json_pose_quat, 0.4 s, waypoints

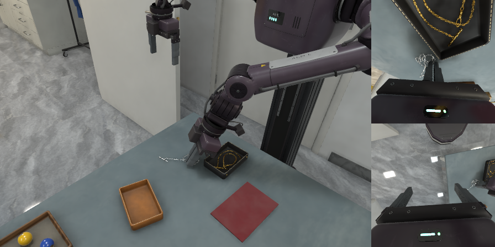R 483 -204 225, 0 0 -100, 0 100 0, 110. L 593 65 16, 36 -22 -91, 52 86 0, 3. Camera 959 469 577, -51 -60 -61, -77 64 1
{"right": {"position": [0.483, -0.204, 0.225], "rotation": [0.001, 0.000, -1.000, 0.000], "gripper": 0.110}, "left": {"position": [0.593, 0.065, 0.016], "rotation": [0.208, 0.261, 0.941, -0.059], "gripper": 0.003}}

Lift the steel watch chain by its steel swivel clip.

{"right": {"rotation": [0.001, 0.000, -1.000, -0.001]}, "left": {"position": [0.594, 0.065, 0.025], "rotation": [0.208, 0.260, 0.941, -0.056], "gripper": 0.000}}
